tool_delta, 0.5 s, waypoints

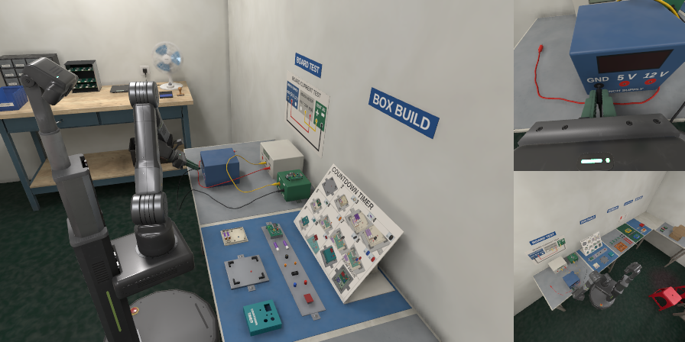R -306 812 1437, 78 59 23, 28 0 -96, 10. Base. Camera 1715, 1 50 87, 100 -1 0

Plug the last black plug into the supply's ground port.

R511500514500500500490 B500500501
